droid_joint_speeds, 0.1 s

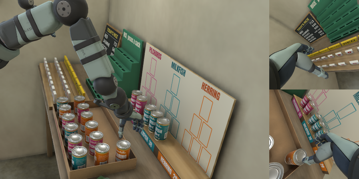R joints 146 44 -52 104 -36 0 -50, 375 -547 138, 0 -1 -100, 100 -9 1, 64, tips 13 1 105, 18 77 105, 4 77 105, -11 77 102. L joints 144 29 42 110 48 -2 -15, 538 175 307, 0 0 -100, -100 0 0, 81, tips 13 10 103, 18 -89 104, 3 -89 105, -11 -90 102. Torso joints 778. Base. Camera -260 -990 669, 75 52 -42, 61 -79 11

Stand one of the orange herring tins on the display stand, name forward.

[-0.09, 0.18, -0.04, -0.01, -0.13, 0.03, -0.26, 0.21, 0.000, 0.000, 0.000, 0.000, 0.000, 0.000, 0.000, 0.000, 0.000, 0.000, 0.000, 0.000, -0.01, -0.01, 0.00, -0.01, 0.00, 0.00, 0.00, 0.00, 0.000, 0.000, 0.000, 0.000, 0.000, 0.000, 0.000, 0.000, 0.000, 0.000, 0.000, 0.000, 0.000, 0.000, 0.000, 0.00]
